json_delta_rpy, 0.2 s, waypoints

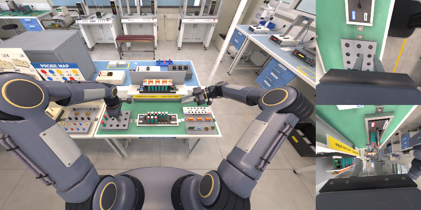R 535 -160 165, 0 91 -42, -100 0 0, 32. L 446 234 107, 0 0 -100, -100 0 0, 30. Base. Head 0 50. Camera 50 0 697, 64 0 -77, 0 -100 0

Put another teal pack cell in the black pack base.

{"right": {"position": {"x": 0.0, "y": 0.2, "z": -0.2}}, "left": {"position": {"x": -4.6, "y": 58.9, "z": -8.7}, "rotation": {"roll": 0.2, "pitch": 0.0, "yaw": 0.1}}, "base": {"forward": 0.1, "left": -0.2, "turn_left": 0.0}}
